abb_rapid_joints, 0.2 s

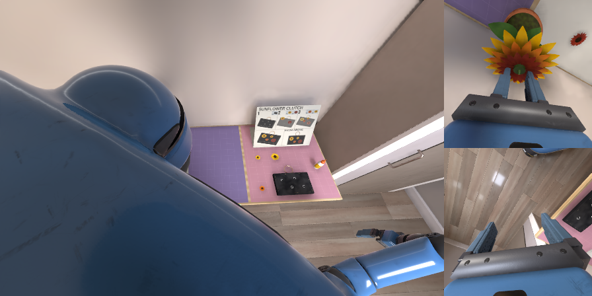R joints 26 18 94 0 -112 -26, 489 -416 236, 0 0 -100, 0 100 0, 94. L joints 82 36 61 6 -73 -15, 193 862 241, 15 39 -91, -93 38 1, 33. Torso joints 845. Base. Head 45 60. Camera 77 47 954, 35 35 -87, 71 -71 0
T_ROB_R: MoveAbsJ [26.1,17.8,94.0,0.0,-111.9,-26.1], vmax, fine, tool0;
T_ROB_R: g_MoveTo 94.0;
T_ROB_L: MoveAbsJ [82.0,36.4,61.1,5.8,-73.3,-14.7], vmax, fine, tool0;
T_ROB_L: g_MoveTo 32.6;
Set_torso [845.0];
Set_base [0.0,0.0,0.0];
Set_head [45.1,59.9];

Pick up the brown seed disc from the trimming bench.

T_ROB_R: MoveAbsJ [26.2,17.9,94.0,0.0,-111.9,-26.2], vmax, fine, tool0;
T_ROB_L: MoveAbsJ [82.0,35.5,64.3,5.8,-75.6,-14.5], vmax, fine, tool0;
Set_base [0.1,-0.1,0.0];
